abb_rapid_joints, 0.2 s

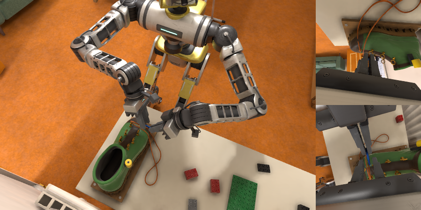R joints 86 12 -72 89 76 -82 -20, 486 76 152, 25 38 -89, 96 2 28, 24. L joints 59 45 -43 103 -88 76 -48, 489 115 144, 22 -67 -71, 96 2 28, 5. Torso joints 237. Base. Camera 793 255 862, -48 -20 -85, -43 90 3
T_ROB_R: MoveAbsJ [85.6,11.7,-71.6,88.5,76.5,-81.7,-19.7], vmax, fine, tool0;
T_ROB_R: g_MoveTo 23.6;
T_ROB_L: MoveAbsJ [59.1,45.2,-43.3,103.1,-88.3,76.0,-47.8], vmax, fine, tool0;
T_ROB_L: g_MoveTo 4.7;
Set_torso [236.6];
Set_base [0.0,0.0,0.0];

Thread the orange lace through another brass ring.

T_ROB_R: MoveAbsJ [86.5,11.2,-72.4,88.0,76.1,-83.2,-19.5], vmax, fine, tool0;
T_ROB_L: MoveAbsJ [57.2,45.5,-42.6,102.4,-87.6,74.1,-50.4], vmax, fine, tool0;
T_ROB_L: g_MoveTo 0.5;
